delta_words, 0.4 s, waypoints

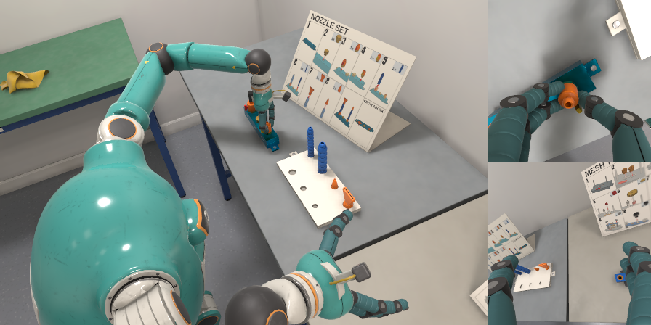R 112 556 299, 69 50 53, 34 42 -84, 126, tips 0 -75 146, 12 74 147, -12 74 147. L -45 822 936, 0 100 0, -22 0 -98, 12, tips 0 16 145, 12 -14 147, -12 -12 146. Base. Camera 885, -10 72 69, 99 14 0

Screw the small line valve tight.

R right 0 tipaway 0 L right 1 up 1 cw 20 close 12t500470483i500526488m500521489 B500500500
